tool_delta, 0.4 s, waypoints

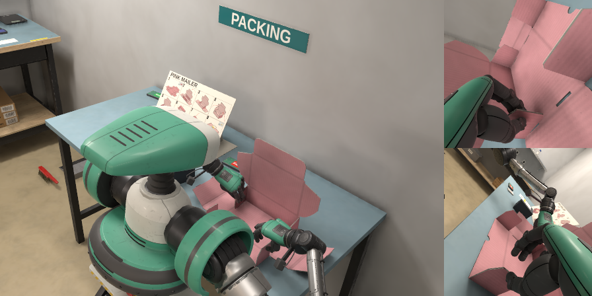R 194 962 952, -11 91 40, -68 -36 64, 25, tips 15 28 123, 23 68 124, 6 68 124, -10 40 65, -21 39 58. L 121 1015 1231, 40 89 21, -70 15 70, 0, tips 14 -41 123, 22 -53 125, 8 -53 125, -10 -43 56, -22 -42 51. Base. Camera 1911, 3 54 84, 100 -6 0

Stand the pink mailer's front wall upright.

R510488533500481499511t499493502i501504501m500504502r500499501l500500501 L502503510499501500500t505478490i499511496m497514492r500501500l500500500 B500500500
